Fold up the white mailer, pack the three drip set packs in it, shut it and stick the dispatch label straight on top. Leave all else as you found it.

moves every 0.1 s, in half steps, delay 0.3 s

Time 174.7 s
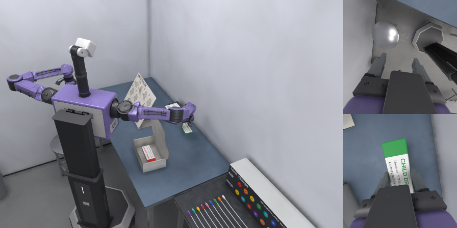C538 R537836642491597524594500535057e513747560 L321798677500600500558500419073e255741626

R516438510
R507472505
hold
hold
hold
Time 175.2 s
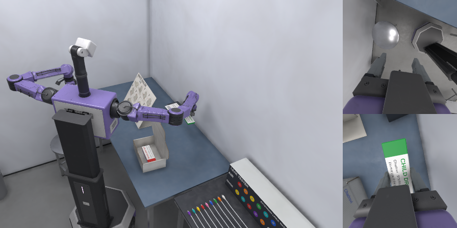C538 R540816645491597524594500535057e513747555 L321798678500600500558500419073e255741625

B500500499
B498500495
B495500486
B491500475
R501500494 B488500464
L502498496 B484501455
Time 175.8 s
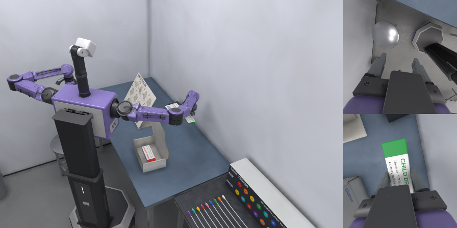C538 R540815644491597524594500535057e513746555 L321798678500600500558500418073e255741626

R501500494 L502498499 B481501446
B477501438
R500498497 B475501432
R500498497 L500500500 B473502424
R499498496 B472502419
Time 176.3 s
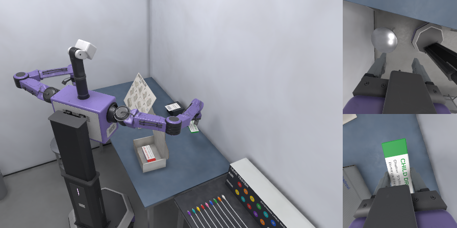C538 R547815615494597525597500522057e508747530 L335798678500600499546500411073e263741635

L502500499 B470502415
B469502415
R499498498500502500500 B469503412
B469503412
B470503414
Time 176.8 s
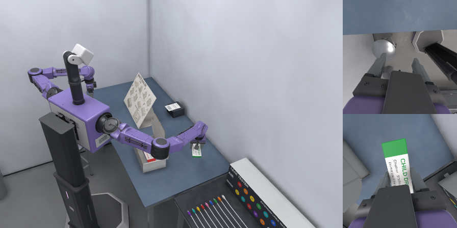C538 R550815556501597525600500496057e490747484 L361798672500600500522500402073e281741650

B471502420
B473502423
B474502428
B477502433
R500500503 L498500501 B479502443
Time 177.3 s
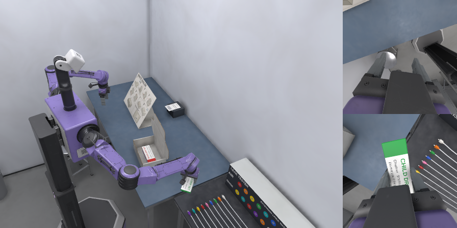C538 R534815490509597524594500466057e455747440 L389798657499600500492500400073e305741661

B483501452
R502500506 B486501461
B490501470
L501502504 B493501480
R502500503500498500500 L500500503
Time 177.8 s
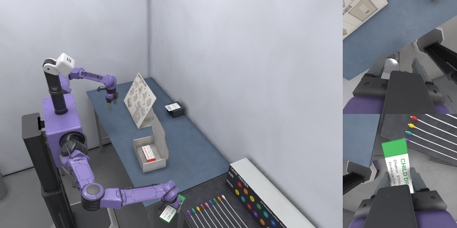C538 R510815447514597522584500446057e422747415 L404798642499600500470500405073e324741664

R502500503
hold
L500502503
hold
hold
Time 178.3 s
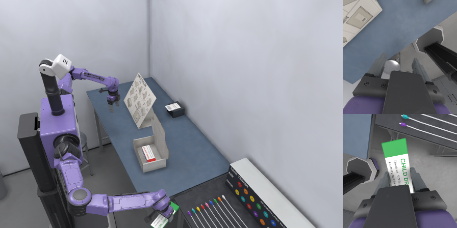C538 R502815438515597521581500442057e413747410 L408798638500600500465500406073e328741664

hold
hold
L500500500
hold
hold
